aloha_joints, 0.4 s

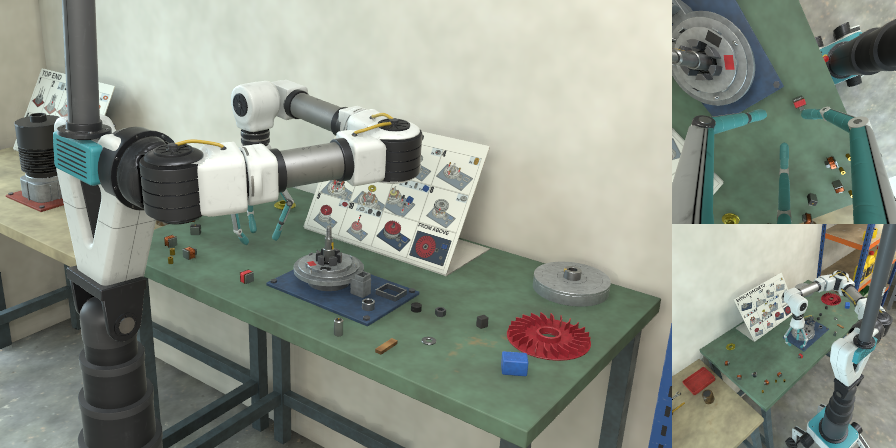R joints 95 26 -86 114 -87 94 142, 377 13 99, 0 0 -100, -60 80 0, 61, tips 0 -37 199, 32 19 199, -32 19 199. Torso joints 314. Base. Camera -632 -1268 791, 64 66 -38, 72 -69 1
[1.663, 0.447, -1.496, 1.993, -1.516, 1.643, 2.480, 0.35, 0.000, -0.037, 0.199, 0.032, 0.019, 0.199, -0.032, 0.019, 0.199, 0.314, 0.000, 0.000, 0.000]

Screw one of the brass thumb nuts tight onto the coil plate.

[1.665, 0.432, -1.498, 1.984, -1.515, 1.646, 2.486, 0.35, 0.000, -0.036, 0.199, 0.032, 0.018, 0.199, -0.032, 0.019, 0.199, 0.314, -0.001, 0.010, 0.017]
